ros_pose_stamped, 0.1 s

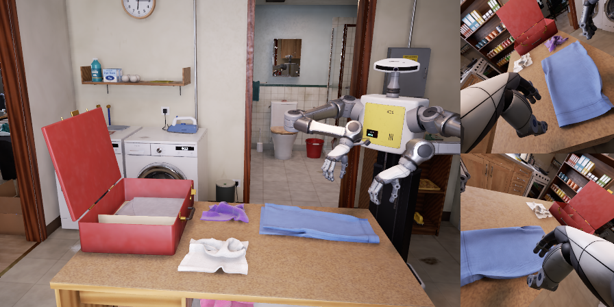R 556 38 194, 2 4 -100, 98 -19 1, 50, tips 13 18 134, 25 83 135, 6 83 135, -12 84 131. L 634 304 193, -4 -3 -100, -80 59 2, 49, tips 13 -18 134, 25 -84 135, 7 -84 135, -11 -84 131. Base. Camera 1931 929 729, -62 -74 -27, -77 64 1
right_pose: {position: {x: 0.5560, y: 0.0381, z: 0.1944}, orientation: {x: -0.773, y: -0.635, z: -0.021, w: 0.011}}
right_gripper: {position: 0.0495}
right_thumb: {thumb_x: 0.0132, thumb_y: 0.0176, thumb_z: 0.1339}
right_index: {index_x: 0.0249, index_y: 0.0832, index_z: 0.1351}
right_middle: {middle_x: 0.0063, middle_y: 0.0835, middle_z: 0.1351}
right_ring: {ring_x: -0.0118, ring_y: 0.0838, ring_z: 0.1315}
left_pose: {position: {x: 0.6341, y: 0.3044, z: 0.1929}, orientation: {x: 0.450, y: -0.892, z: 0.004, w: 0.025}}
left_gripper: {position: 0.0492}
left_thumb: {thumb_x: 0.0133, thumb_y: -0.0182, thumb_z: 0.1340}
left_index: {index_x: 0.0246, index_y: -0.0835, index_z: 0.1353}
left_middle: {middle_x: 0.0066, middle_y: -0.0835, middle_z: 0.1354}
left_ring: {ring_x: -0.0113, ring_y: -0.0838, ring_z: 0.1315}
base: {forward: 0.0000, left: 0.0000, turn_left: 0.000}

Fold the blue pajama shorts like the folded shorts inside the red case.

right_pose: {position: {x: 0.5527, y: 0.0689, z: 0.1765}, orientation: {x: -0.786, y: -0.617, z: -0.026, w: 0.019}}
right_gripper: {position: 0.0493}
right_thumb: {thumb_x: 0.0130, thumb_y: 0.0175, thumb_z: 0.1339}
right_middle: {middle_x: 0.0063, middle_y: 0.0834, middle_z: 0.1351}
right_ring: {ring_x: -0.0117, ring_y: 0.0839, ring_z: 0.1315}
left_pose: {position: {x: 0.6331, y: 0.3008, z: 0.1757}, orientation: {x: 0.387, y: -0.922, z: 0.008, w: 0.032}}
left_gripper: {position: 0.0491}
left_thumb: {thumb_x: 0.0129, thumb_y: -0.0180, thumb_z: 0.1339}
left_index: {index_x: 0.0245, index_y: -0.0836, index_z: 0.1353}
left_ring: {ring_x: -0.0113, ring_y: -0.0840, ring_z: 0.1315}
